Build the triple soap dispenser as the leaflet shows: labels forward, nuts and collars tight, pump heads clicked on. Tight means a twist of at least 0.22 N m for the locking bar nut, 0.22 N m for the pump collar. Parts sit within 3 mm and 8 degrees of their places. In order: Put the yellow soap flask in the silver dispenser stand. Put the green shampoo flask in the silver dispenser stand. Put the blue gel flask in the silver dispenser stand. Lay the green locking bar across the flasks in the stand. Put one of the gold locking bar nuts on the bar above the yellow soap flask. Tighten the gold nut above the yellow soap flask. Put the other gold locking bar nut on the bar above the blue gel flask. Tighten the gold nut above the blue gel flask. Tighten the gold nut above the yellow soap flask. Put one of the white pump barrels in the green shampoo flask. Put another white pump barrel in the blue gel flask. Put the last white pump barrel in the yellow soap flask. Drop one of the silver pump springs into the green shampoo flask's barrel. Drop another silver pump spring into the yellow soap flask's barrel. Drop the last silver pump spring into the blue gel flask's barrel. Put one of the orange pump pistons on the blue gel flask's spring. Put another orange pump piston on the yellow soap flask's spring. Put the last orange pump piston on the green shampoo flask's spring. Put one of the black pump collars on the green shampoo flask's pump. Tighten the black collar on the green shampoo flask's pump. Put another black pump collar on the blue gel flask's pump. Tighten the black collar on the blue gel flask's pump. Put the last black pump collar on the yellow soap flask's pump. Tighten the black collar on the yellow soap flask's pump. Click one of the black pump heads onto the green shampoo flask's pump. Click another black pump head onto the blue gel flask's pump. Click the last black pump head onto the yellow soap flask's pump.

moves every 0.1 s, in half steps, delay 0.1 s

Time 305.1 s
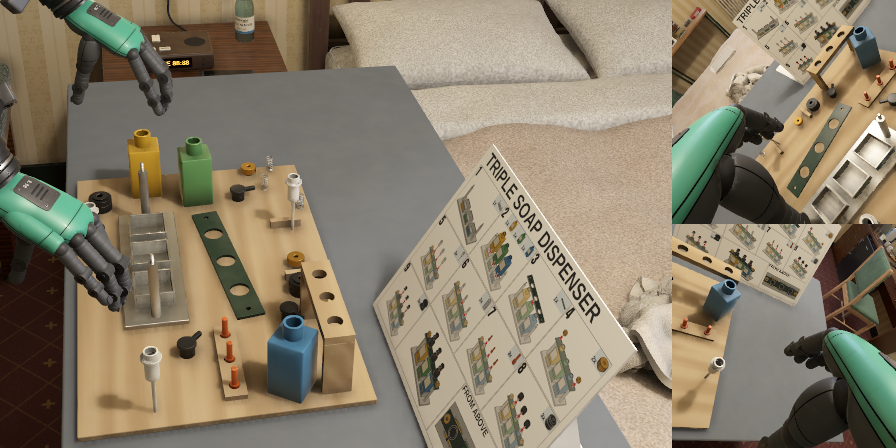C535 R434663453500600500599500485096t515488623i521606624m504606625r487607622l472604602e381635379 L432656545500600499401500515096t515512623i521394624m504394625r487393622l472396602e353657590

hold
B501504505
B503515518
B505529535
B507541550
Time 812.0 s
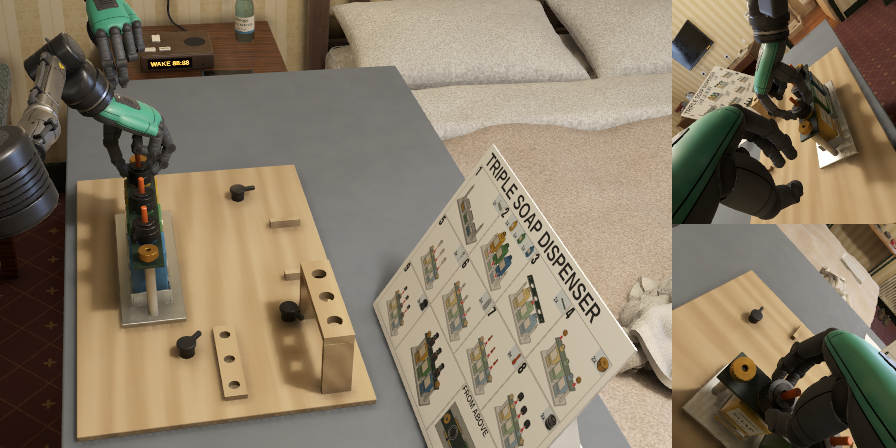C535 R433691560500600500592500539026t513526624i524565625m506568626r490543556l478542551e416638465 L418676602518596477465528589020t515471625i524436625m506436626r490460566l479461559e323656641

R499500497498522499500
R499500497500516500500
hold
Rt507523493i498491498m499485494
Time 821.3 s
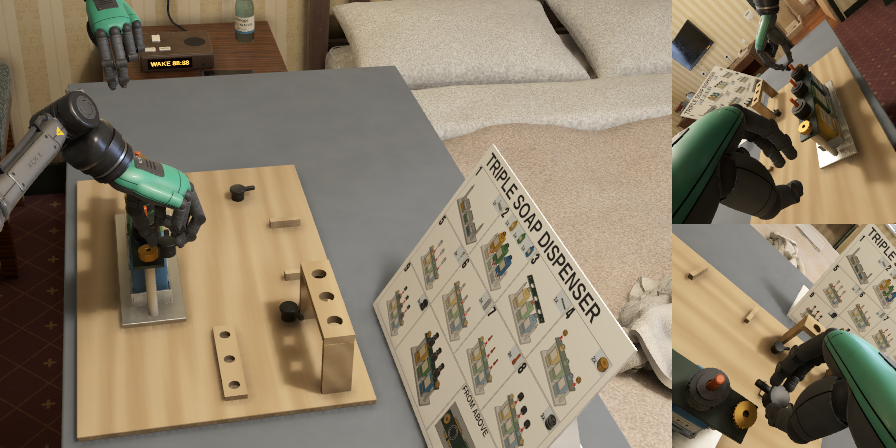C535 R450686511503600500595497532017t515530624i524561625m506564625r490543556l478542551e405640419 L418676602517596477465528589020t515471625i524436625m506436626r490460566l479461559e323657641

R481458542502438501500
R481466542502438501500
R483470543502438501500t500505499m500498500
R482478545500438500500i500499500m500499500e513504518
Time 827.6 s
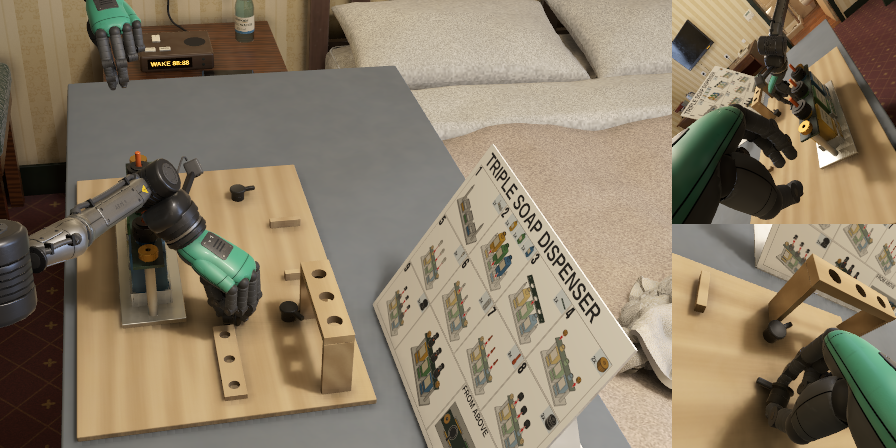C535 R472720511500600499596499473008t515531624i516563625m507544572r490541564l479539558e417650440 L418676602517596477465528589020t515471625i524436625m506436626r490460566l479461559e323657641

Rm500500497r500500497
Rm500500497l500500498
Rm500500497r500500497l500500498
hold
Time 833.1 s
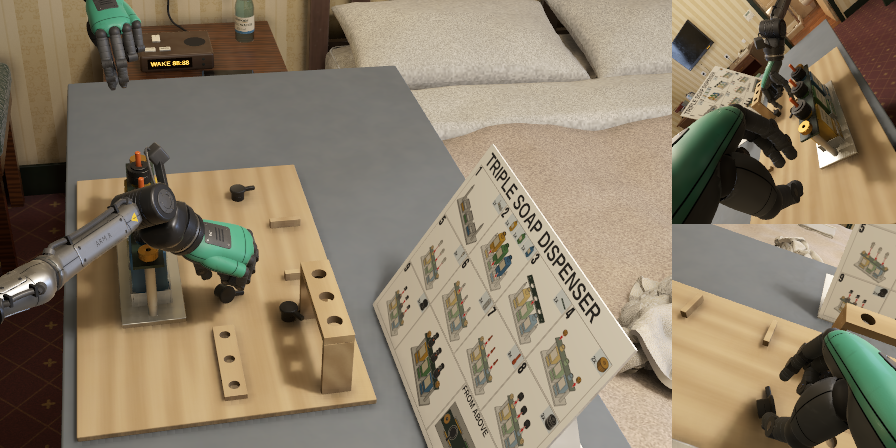C535 R469710521490592539597501522023t515521624i515573625m506543574r490540566l479539559e410654422 L418676602518596477465528589020t515471625i524436625m506436626r490460566l479461559e323657641

R513496493519452507500
R510498494518456509500
R505498498513466509500
R503500499509478505500
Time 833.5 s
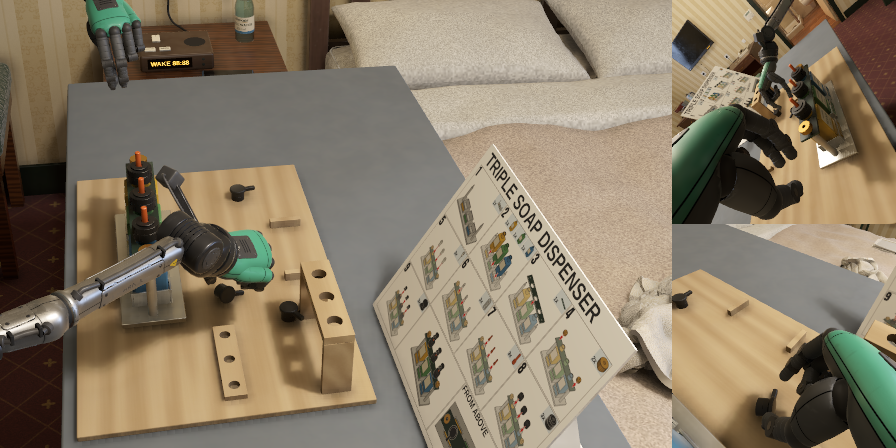C535 R470709519471585544584500555023t515521624i515573625m506543574r490540566l479539559e409662421 L418676602518596477465528589020t515471625i524436625m506436626r490460566l479461559e323657641

R503498499505488503500
hold
hold
hold
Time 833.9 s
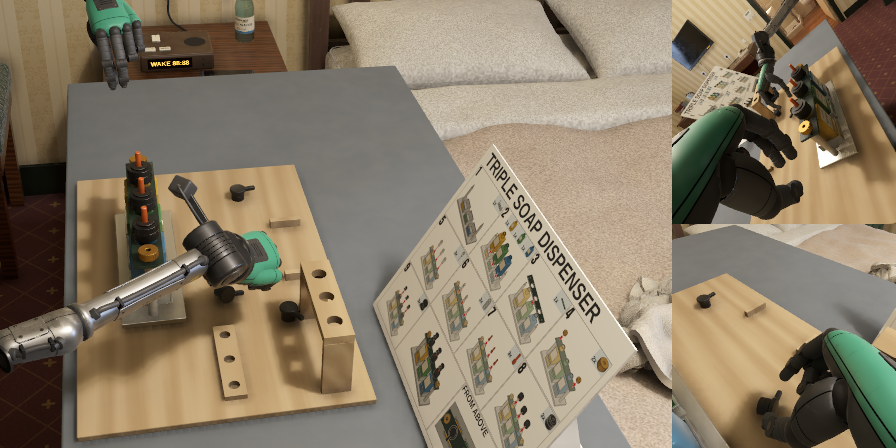C535 R471709519463582544577500564023t515521624i515573625m506543574r490540566l479539559e411665423 L418676602518596477465528589020t515471625i524436625m506436626r490460566l479461559e323657641

R496508503
R495518506
R490530511
R489536512500498500500
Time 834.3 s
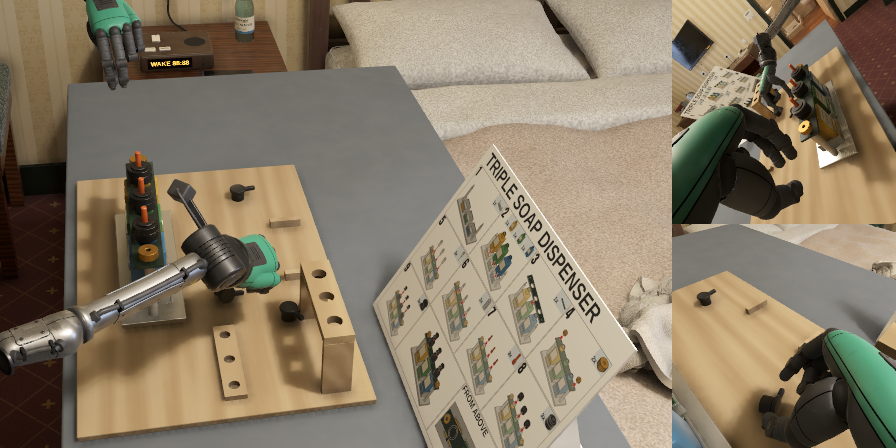C535 R470712520463582544577500564023t515521624i515573625m506543574r490540566l479539559e411666423 L418676602517596477465528589020t515471625i524436625m506436626r490460566l479461559e323657641

R490534511
R491530509e502504505
R494522508
R495514506
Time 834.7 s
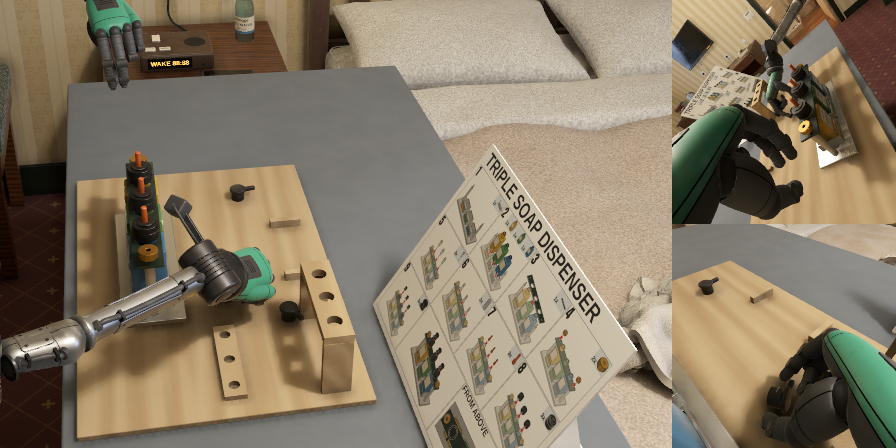C535 R468719522463582544577500564023t515521624i515573625m506543574r490540566l479539559e411668424 L418676602518596477465528589020t515471625i524436625m506436626r490460566l479461559e323657641

hold
hold
hold
Rt500505500i500495500
hold
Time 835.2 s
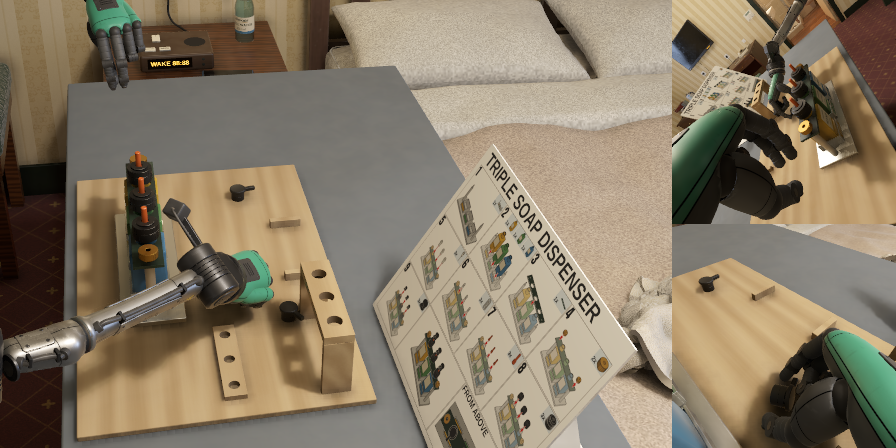C535 R468720523463582544577500564023t515521624i515573625m506543574r490540566l479539559e411669424 L418676602517596477465528589020t515471625i524436625m506436626r490460566l479461559e323657641

Rt500505500i500495500
Rt500504500i500495500
Rt500504500i500495500
Rt500504500i500494500
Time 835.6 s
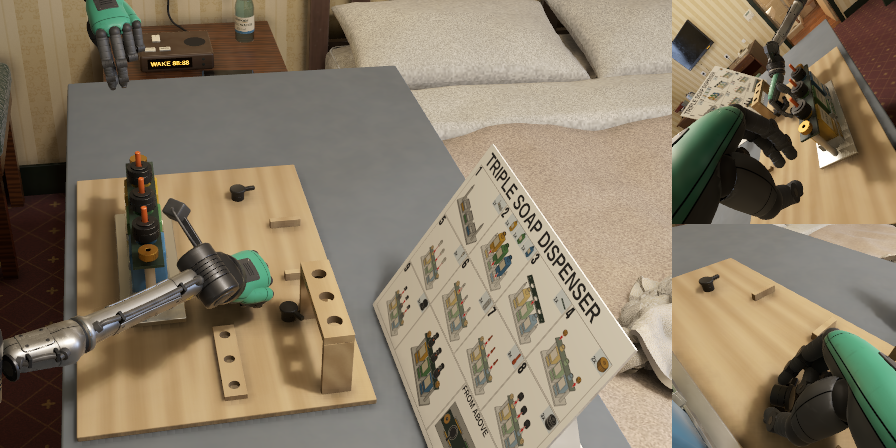C535 R467720523463582544577500564014t515526624i515568626m506543574r490540566l479539559e411669424 L418676602517596477465528589020t515471625i524436625m506436626r490460566l479461559e323657641

Rt499504500i500494500
Rt500504500i501494500
Rt500502499i500496499
Rt501506498i501493497m500500498r500500498l500500498
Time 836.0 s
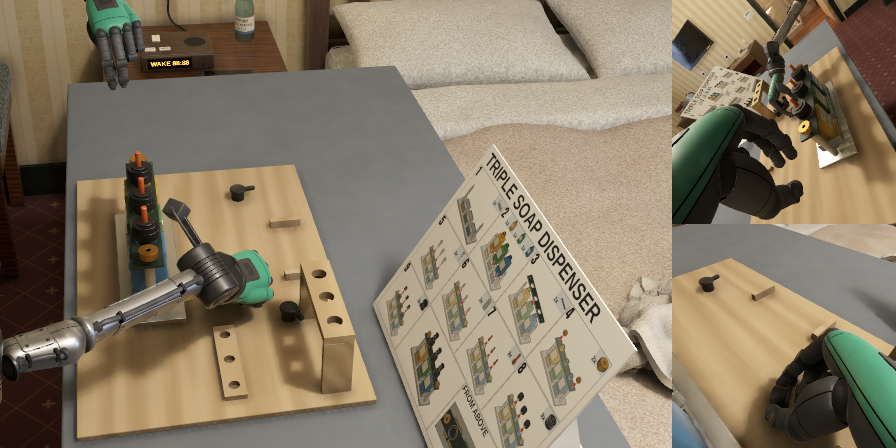C535 R468720523463582544577500564008t515530625i515563626m506543574r490540566l479539559e411669424 L418676602518596477465528589020t515471625i524436625m506436626r490460566l479461559e323657641

Rt501507498i501493497m500500497r500500497
Rt501509498i501492498m500500497r500500497l501500497
Rm500500497r500500497
Rm500500497r500500497l501501498
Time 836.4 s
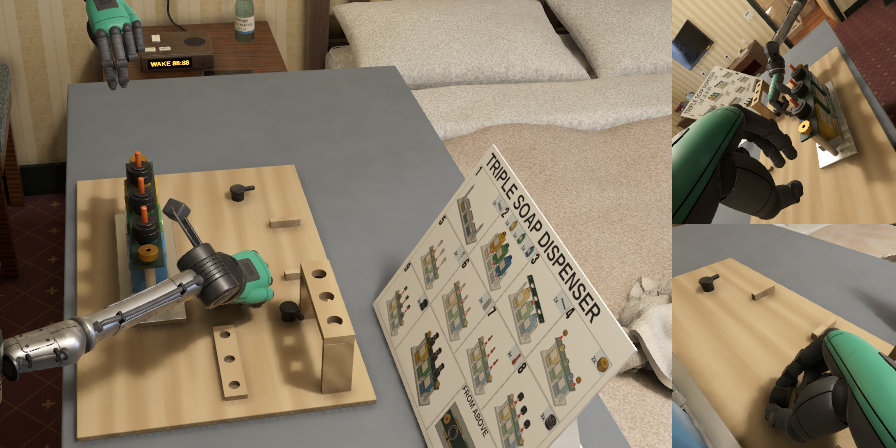C535 R468720523463582544577500564008t515530624i515561625m506544572r490540563l479539557e411669424 L418676602517596477465528589020t515471625i524436625m506436626r490460566l479461559e323657641

Rm500500497r500500497l500500498
hold
Rm500500497r500501498l500500498
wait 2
R500490500m500501498r499501499l500501499
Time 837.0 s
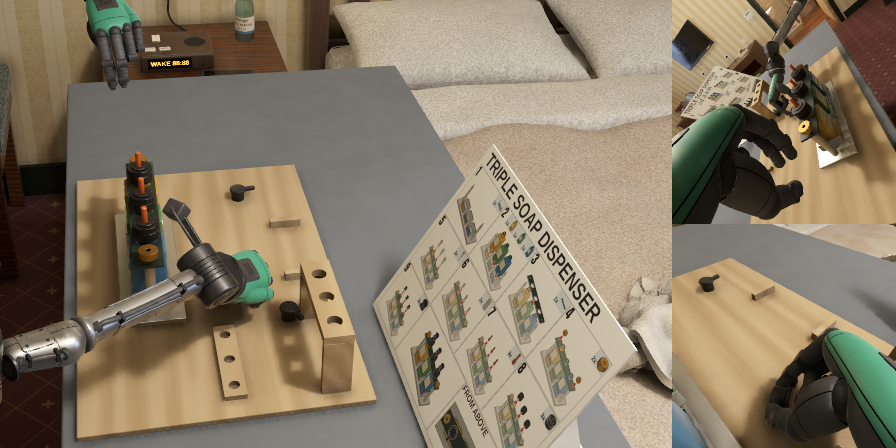C535 R468720523463582544577500564008t515530624i515561626m506544567r490541559l479540553e411669424 L418676602517596477465528589020t515471625i524436625m506436626r490460566l479461559e323657641

R499480502499498497500
R501472503494492495500
R500470504489484490500
R501474507484472483500
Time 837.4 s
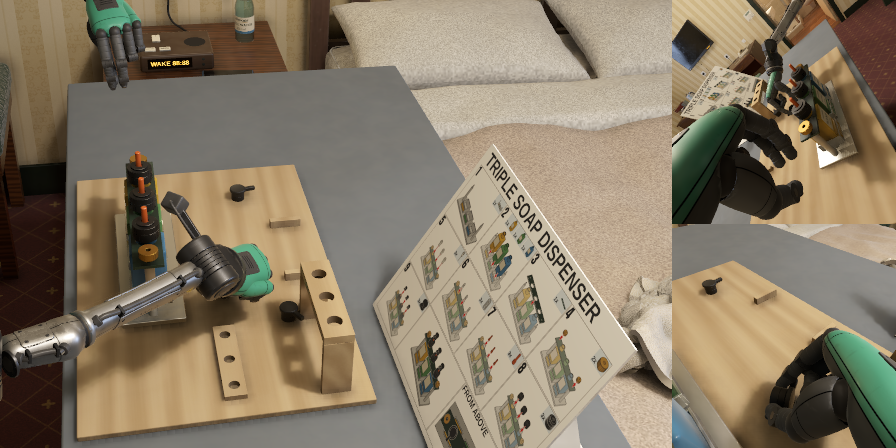C535 R468717523464583542575500566008t515530624i515561626m506545565r490542558l478541553e411667425 L418676602517596477465528589020t515471625i524436625m506436626r490460566l479461559e323657641

R502482510479464476500
R501490512475458469500
R498496513477454466500
R498500513479450462500e512484529
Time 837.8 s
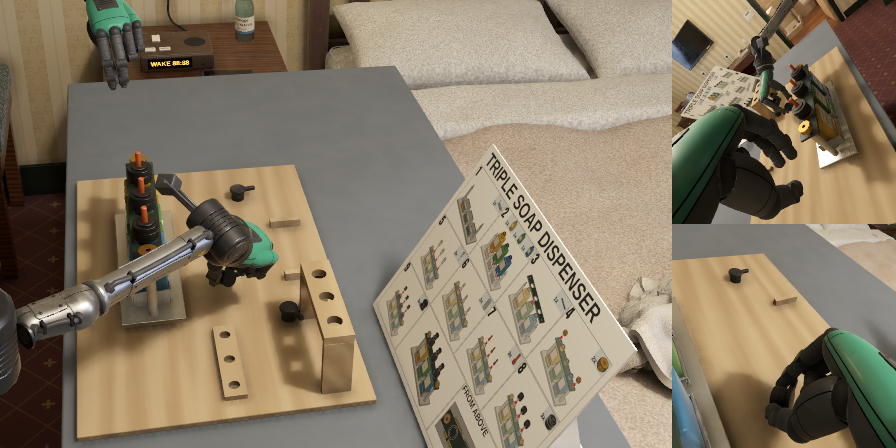C535 R468714524471593521557500582008t515530624i515561626m506545565r490542558l478541553e415664431 L418676602517596477465528589020t515471625i524436625m506436626r490460566l479461559e323657641

R497502510483450460500e508486520
R498502508487452460500e503492511
R498502508492452458500e501498503
R496504507495452457500
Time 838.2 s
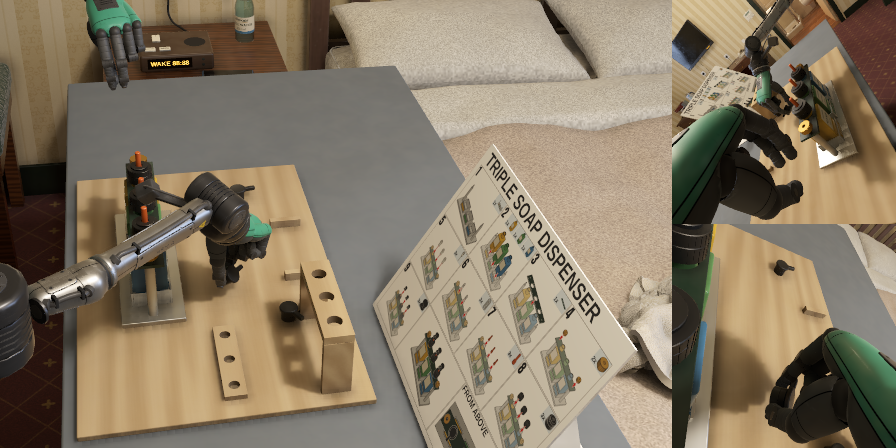C535 R469714526495600501523500597008t515530624i515561626m506545565r490542558l478541553e416661435 L418676602518596477465528589020t515471625i524436625m506436626r490460566l479461559e323657641

R495504504498452456500
R496504503502452456500
R497508501506452458500
R500506500509452460500
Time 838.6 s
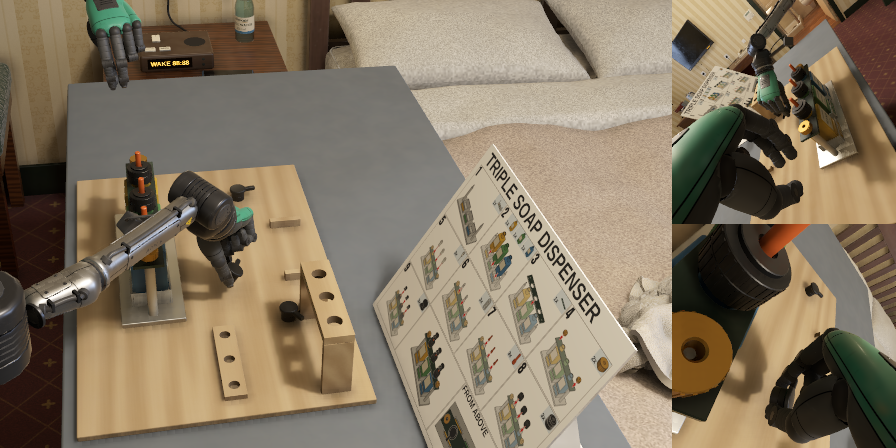C535 R469715527526596504487500599008t515530624i515561626m506545565r490542558l478541553e416663433 L418676602517596477465528589020t515471625i524436625m506436626r490460566l479461559e323657641

R500508500514450460500
R501510498517452462500e485536477
R504512497520454465500e484536478
R503512499520460470500
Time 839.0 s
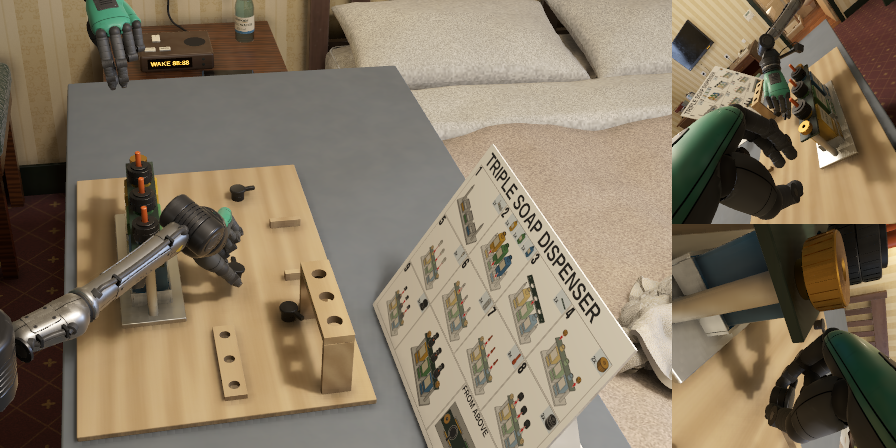C535 R470716528548584526453500588008t515530624i515561626m506545565r490542558l478541553e413670428 L418676602517596477465528589020t515471625i524436625m506436626r490460566l479461559e323657641

R503514499516468477500
R503514499510480485500
R502512501506488492500
hold
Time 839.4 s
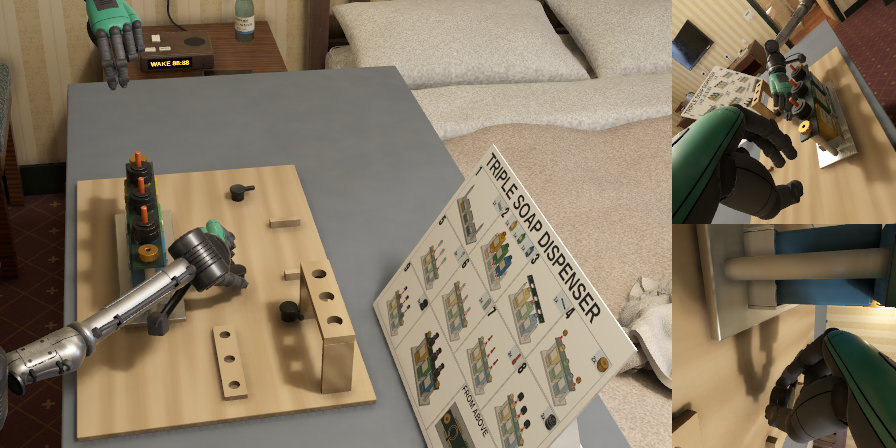C535 R471719528553571547434500575008t515530624i515561626m506545565r490542558l478541553e411677426 L418676602517596477465528589020t515471625i524436625m506436626r490460566l479461559e323657641

hold
hold
R498500499
R498504499
R500508500498500499500
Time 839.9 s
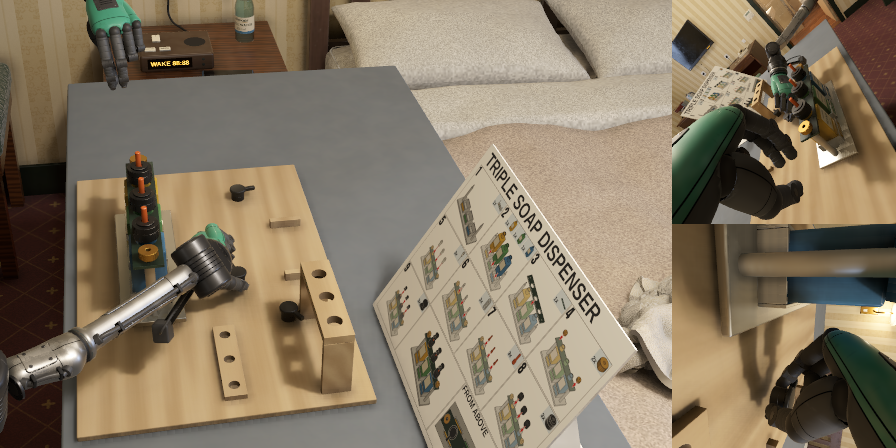C535 R471719529553570549432500574008t515530624i515561626m506545565r490542558l478541553e410679426 L418676602518596477465528589020t515471625i524436625m506436626r490460566l479461559e323657641

R500510500
R499510502
R500508500
R500508500
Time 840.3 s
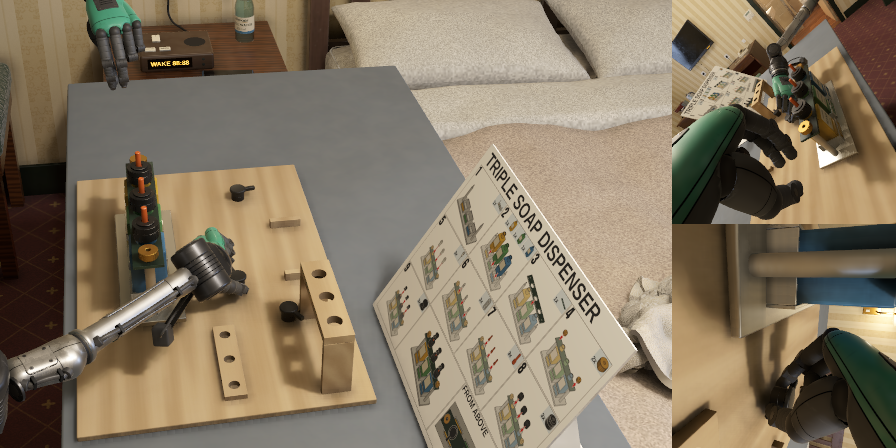C535 R471722529553570548432501574008t515530624i515561626m506545565r490542558l478541553e410679427 L418676602517596477465528589020t515471625i524436625m506436626r490460566l479461559e323657641

R500498500
hold
hold
hold
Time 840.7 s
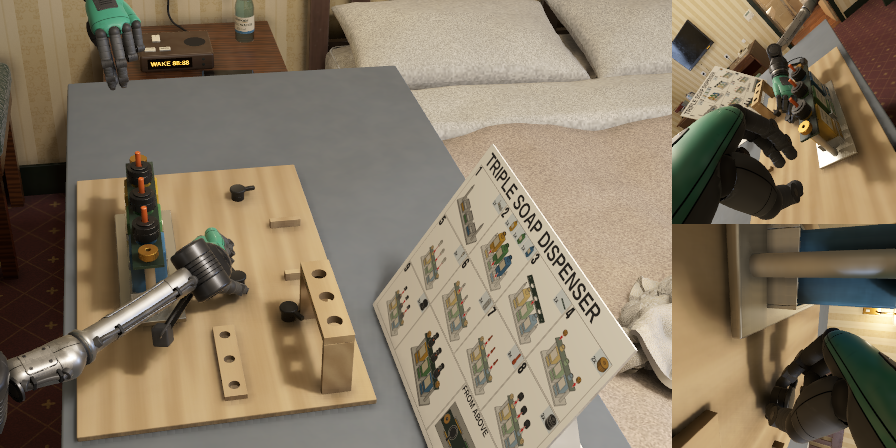C535 R471722529553570548432501574008t515530624i515561626m506545565r490542558l478541553e410679427 L418676602517596477465528589020t515471625i524436625m506436626r490460566l479461559e323657641

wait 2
R500500500t501504499i501496499
Rt500501500i500499500
Rt500499500i500501500
Rt500498500i500501500
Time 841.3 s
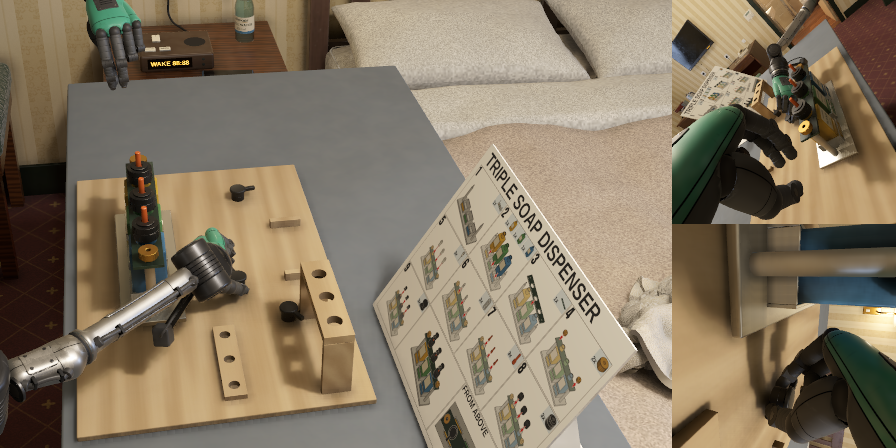C535 R471721529553570548432501574009t515530624i515562626m506545565r490542558l478541553e410679427 L418676602518596477465528589020t515471625i524436625m506436626r490460566l479461559e323657641

Rt500498500i500502500
Rt500497500i499503500
Rt500493500i499510499m500499503r500500502l500500502
Rt500493500i500511499m500498504r500499504l500500503
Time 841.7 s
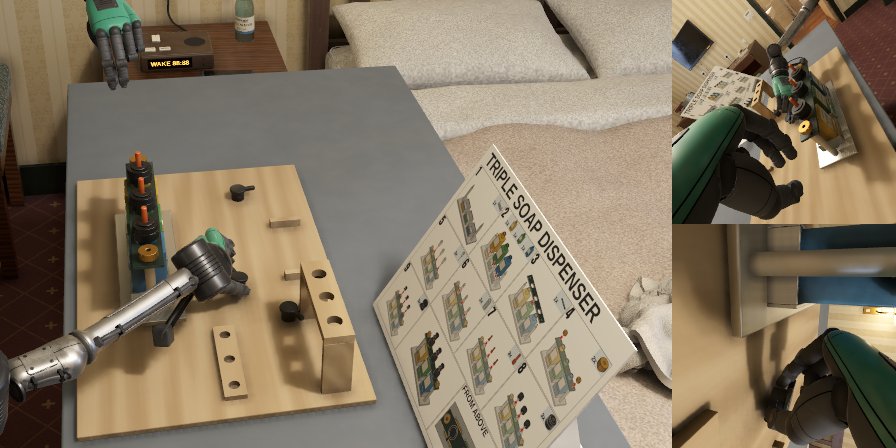C535 R471722529553570548432501574012t515527625i515564626m506545565r490542558l478541553e410679427 L418676602517596477465528589020t515471625i524436625m506436626r490460566l479461559e323657641

Rt500496500i500507500m500500503l500500503
Ri500502500m500500506
Ri500499500r500500502l501498503
Rm500500504l501498503
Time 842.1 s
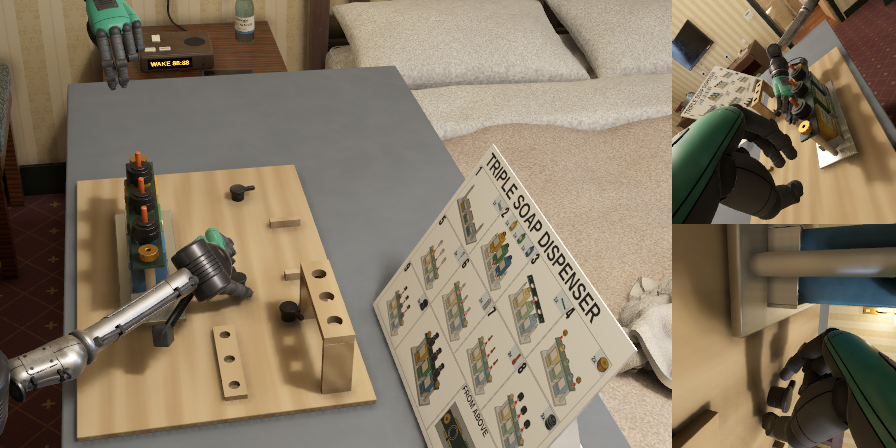C535 R471722529553570548432501574023t515521625i515574625m506544570r490541562l478541556e410679427 L418676602517596477465528589020t515471625i524436625m506436626r490460566l479461559e323657641

Rm500500502r500500502l501499503
Rr500500502
Rr500500502
R498496499
R496490495r500500501
R492482494
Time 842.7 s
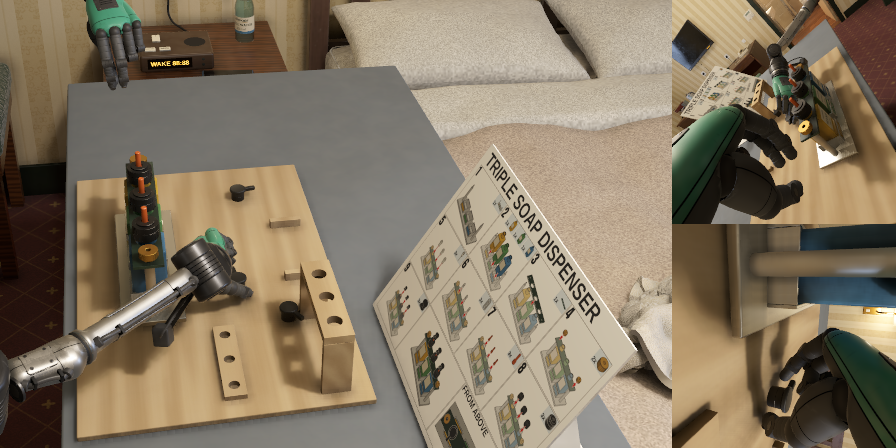C535 R471721529553570548432501574022t515521625i515573625m506543574r490541565l479539559e410679427 L418676602517596477465528589020t515471625i524436625m506436626r490460566l479461559e323657641

R489472490
R486466488
R487466486
R488470489
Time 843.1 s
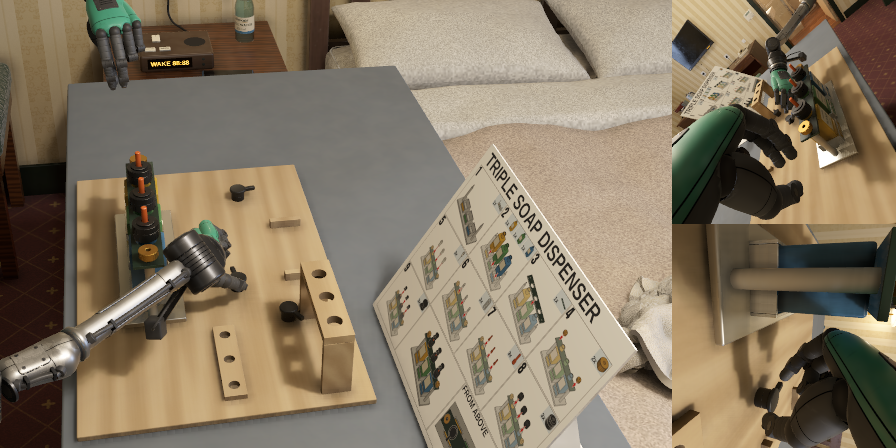C535 R469716527553570548432501574022t515521625i515573625m506543574r490541566l479539559e409677424 L418676602517596477465528589020t515471625i524436625m506436626r490460566l479461559e323657641

R491476491
R494484495
R496492498
hold
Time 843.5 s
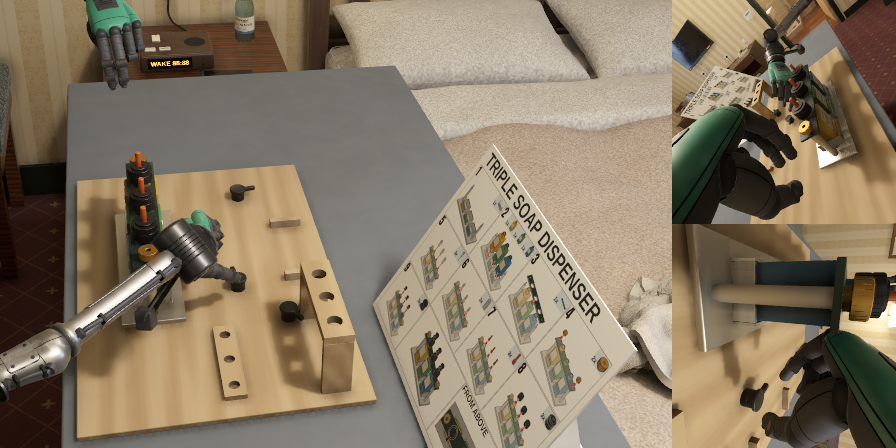C535 R467711525553570548432501574022t515521625i515573625m506543574r490541566l479539559e408675421 L418676602517596477465528589020t515471625i524436625m506436626r490460566l479461559e323657641

hold
R500490500
R500480500
R500474500
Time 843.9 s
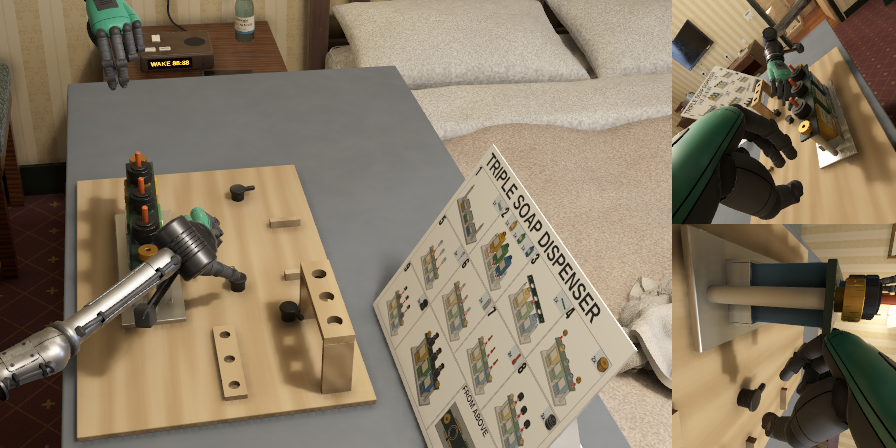C535 R467710525553570548432501574022t515521625i515573625m506543574r490541566l479539559e408675421 L418676602517596477465528589020t515471625i524436625m506436626r490460566l479461559e323657641

R500478500
R500486500
hold
hold
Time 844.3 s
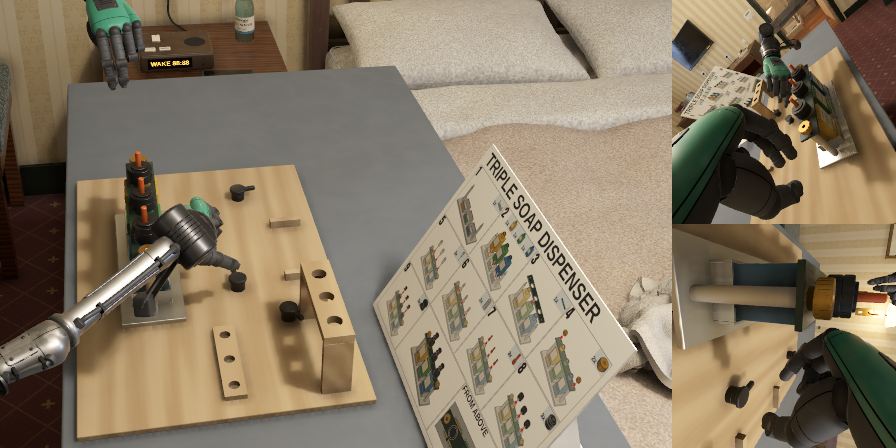C535 R467706525553570548432501574022t515521625i515573625m506543574r490541566l479539559e408674421 L418676602518596477465528589020t515471625i524436625m506436626r490460566l479461559e323657641

hold
Rt500499500i500501501m500500501
Rt500492501i501510502m499501511
Rt500480501i502518501m498512532
Rt500473499i506526498m497541546
Rt500476497i506521497m500554537
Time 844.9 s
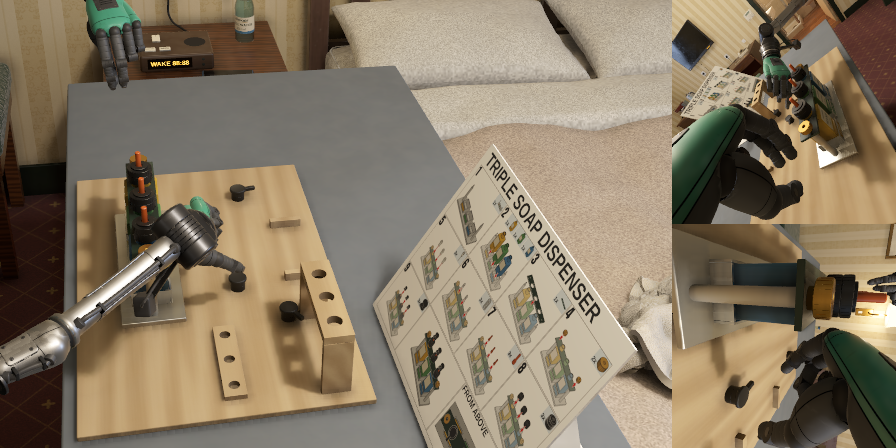C535 R467706525553570548432501574046t515507626i517588627m505549599r490541566l479539559e408674421 L418676602517596477465528589020t515471625i524436625m506436626r490460566l479461559e323657641

Ri506512498m502548516
Ri503505499m503526502
Ri502502500m501511500
Rm500504500
